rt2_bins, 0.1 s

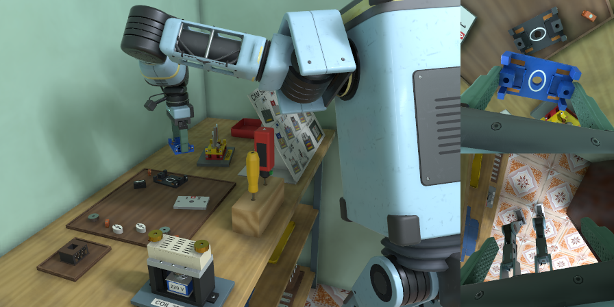R 329 -156 301, 1 0 -100, 0 -100 0, 110. L 427 504 126, 0 1 -100, 98 17 0, 89. Base. Camera -723 545 572, 91 -15 -39, -18 -98 -4

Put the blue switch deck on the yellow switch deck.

0 128 128 128 128 128 128 0 147 117 133 128 129 112 57 128 128 128
